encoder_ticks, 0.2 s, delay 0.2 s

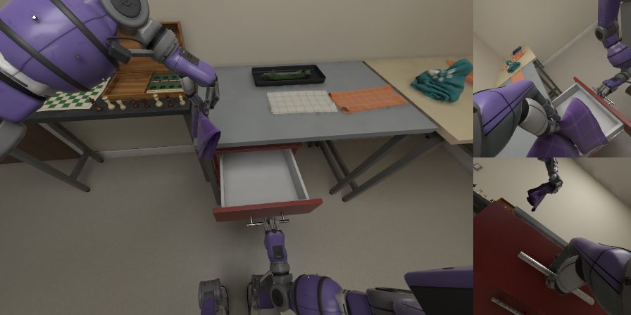R joints 27 26 -82 64 -98 -88 142, 311 -134 600, 85 0 -53, 53 0 85, 0, tips 15 43 123, 21 52 125, 3 48 123, -12 54 120. L joints 109 34 -68 87 106 -78 -43, 524 48 992, 0 0 -100, 7 100 0, 0, tips 15 -38 125, 23 -51 126, 5 -51 126, -13 -47 122. Torso joints 392. Base. Head -5 55. Camera 171 -6 1260, 57 -5 -82, -9 -100 0
2353,2339,1120,2773,929,1044,3668,0,15,43,123,21,52,125,3,48,123,-12,54,120,3288,2437,1274,3038,3250,1156,1556,0,15,-38,125,23,-51,126,5,-51,126,-13,-47,122,392,0,0,2048,1992,2673

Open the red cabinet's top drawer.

2339,2341,1118,2782,922,1032,3661,0,19,67,112,20,38,118,4,43,120,-12,52,119,3288,2439,1274,3040,3250,1156,1557,0,19,-71,109,18,-30,115,5,-40,120,-13,-47,122,392,0,0,2048,1992,2673
